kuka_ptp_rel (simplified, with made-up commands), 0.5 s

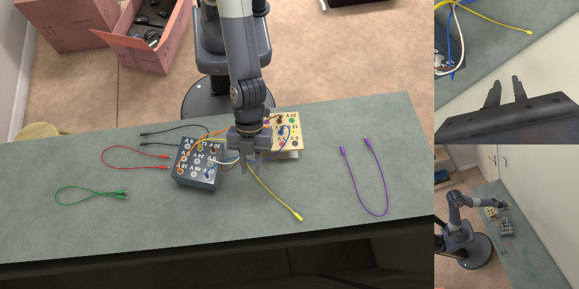R joints -5 31 97 -18 15 -141, 605 33 225, 62 -2 -79, 26 95 17, 26. Torso joints 545. Base. Camera 811 -22 968, -36 -4 -93, 9 99 -8

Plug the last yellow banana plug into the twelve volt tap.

PTP_REL {A1 -2.98, A2 6.56, A3 -1.76, A4 -13.11, A5 -12.82, A6 -0.59}
